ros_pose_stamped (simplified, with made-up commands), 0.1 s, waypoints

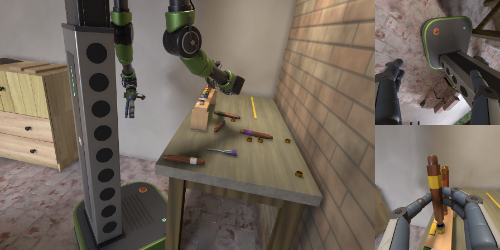R 488 25 968, 52 86 -1, 86 -52 0, 14, tips 0 -17 144, 12 14 146, -12 15 146. L 139 287 689, -20 -33 -92, -16 -92 36, 126, tips 0 75 145, 12 -74 147, -12 -74 147. Base. Camera -302 -886 1181, 54 74 -39, 82 -56 8
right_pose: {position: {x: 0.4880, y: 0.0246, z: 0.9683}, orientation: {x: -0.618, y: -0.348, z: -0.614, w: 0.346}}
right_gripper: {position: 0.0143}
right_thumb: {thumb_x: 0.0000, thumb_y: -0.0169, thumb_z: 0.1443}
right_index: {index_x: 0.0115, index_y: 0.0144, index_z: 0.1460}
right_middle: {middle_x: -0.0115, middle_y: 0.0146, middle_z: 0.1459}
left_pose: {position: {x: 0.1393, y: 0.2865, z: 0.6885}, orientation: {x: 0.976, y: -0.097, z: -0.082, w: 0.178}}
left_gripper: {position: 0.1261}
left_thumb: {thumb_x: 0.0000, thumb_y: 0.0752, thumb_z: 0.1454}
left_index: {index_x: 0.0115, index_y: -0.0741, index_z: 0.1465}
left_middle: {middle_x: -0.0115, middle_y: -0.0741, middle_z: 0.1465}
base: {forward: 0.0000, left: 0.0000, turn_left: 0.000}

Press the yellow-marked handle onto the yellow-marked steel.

right_pose: {position: {x: 0.4891, y: 0.0265, z: 0.9596}, orientation: {x: -0.617, y: -0.350, z: -0.614, w: 0.345}}
right_gripper: {position: 0.0003}
right_thumb: {thumb_x: 0.0000, thumb_y: 0.0107, thumb_z: 0.1298}
right_index: {index_x: 0.0115, index_y: -0.0089, index_z: 0.1346}
right_middle: {middle_x: -0.0115, middle_y: -0.0088, middle_z: 0.1345}
left_pose: {position: {x: 0.1390, y: 0.2862, z: 0.6887}, orientation: {x: 0.975, y: -0.104, z: -0.080, w: 0.178}}
base: {forward: -0.0001, left: -0.0002, turn_left: 0.000}
